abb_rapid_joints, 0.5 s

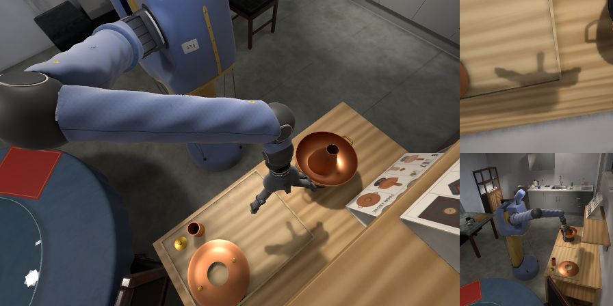R joints 122 29 -124 108 -62 3 93, 826 -151 239, 31 -3 -95, 29 95 6, 152, tips 0 -110 165, 15 109 166, -15 109 166. Torso joints 700. Base. Camera 869 -349 978, -37 20 -91, 61 79 -8
MoveAbsJ [122.0,29.2,-124.2,108.1,-62.3,2.7,93.1], vmax, fine, tool0;
g_MoveTo 152.3;
Set_thumb [0.0,-109.6,165.0];
Set_index [15.2,108.5,166.1];
Set_middle [-15.2,109.1,165.7];
Set_torso [699.5];
Set_base [0.0,0.0,0.0];

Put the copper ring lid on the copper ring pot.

MoveAbsJ [116.4,41.4,-123.1,108.6,-62.6,-5.3,75.5], vmax, fine, tool0;
Set_thumb [0.0,-109.3,165.1];
Set_index [15.2,108.4,166.2];
Set_middle [-15.2,108.9,165.8];
